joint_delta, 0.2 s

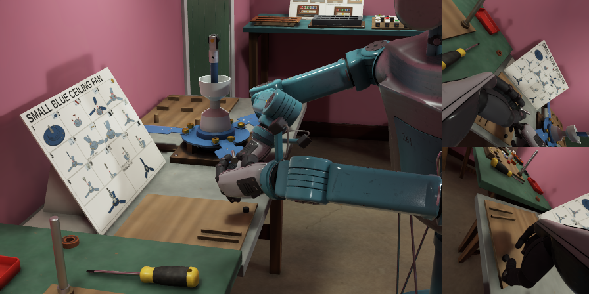R joints 88 26 -72 109 39 -88 64, 595 -55 35, 0 0 -100, 98 17 0, 15, tips 17 26 107, 17 68 108, 7 44 74. L joints 99 44 -75 75 140 -48 49, 676 104 205, -27 -96 -2, -84 22 50, 5, tips 15 -35 124, 24 -55 125, 6 -55 126. Torso joints 95. Base. Camera 1016 1044 616, -29 -89 -36, -95 32 -2

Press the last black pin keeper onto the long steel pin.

R483500491491481517501501t500500499i500500500m500500500 L500500500500500500500495t501489497i499506498m500508497 B500500500
